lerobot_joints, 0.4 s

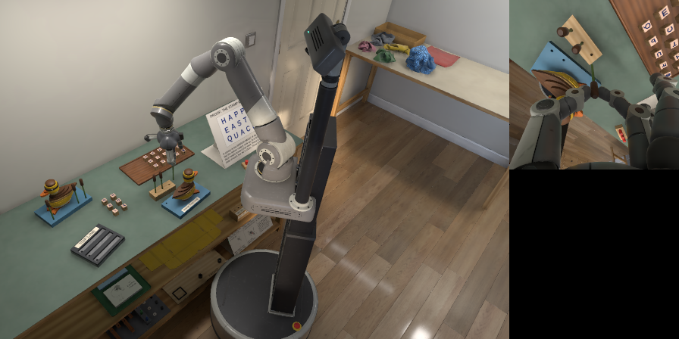R joints 28 33 16 113 -33 48 67, 520 -143 1007, -8 -6 -100, 22 -97 4, 6, tips 0 -16 175, 30 97 175, 0 14 178, -30 95 176. Torso joints 887. Base. Camera 59 1168 2202, 5 -74 -67, -99 -14 8
{"j1.pos": 28.4, "j2.pos": 32.9, "j3.pos": 16.4, "j4.pos": 112.7, "j5.pos": -32.7, "j6.pos": 47.5, "j7.pos": 66.6, "grip.pos": 4, "thumb_x.pos": 0.0, "thumb_y.pos": -15.5, "thumb_z.pos": 175.2, "index_x.pos": 30.3, "index_y.pos": 97.1, "index_z.pos": 175.1, "middle_x.pos": 0.0, "middle_y.pos": 14.2, "middle_z.pos": 177.5, "ring_x.pos": -30.3, "ring_y.pos": 94.6, "ring_z.pos": 175.8, "t1.pos": 886.6, "forward.pos": 0.0, "left.pos": 0.0, "turn_left.pos": 0.0}

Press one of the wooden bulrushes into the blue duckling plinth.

{"j1.pos": 28.6, "j2.pos": 29.3, "j3.pos": 11.3, "j4.pos": 117.4, "j5.pos": -24.6, "j6.pos": 45.9, "j7.pos": 83.3, "grip.pos": 0, "thumb_x.pos": 0.0, "thumb_y.pos": 7.1, "thumb_z.pos": 164.4, "index_x.pos": 30.3, "index_y.pos": 94.1, "index_z.pos": 176.1, "middle_x.pos": 0.0, "middle_y.pos": -21.7, "middle_z.pos": 157.6, "ring_x.pos": -30.3, "ring_y.pos": 94.1, "ring_z.pos": 175.8, "t1.pos": 886.6, "forward.pos": 0.0, "left.pos": 0.0, "turn_left.pos": 0.0}
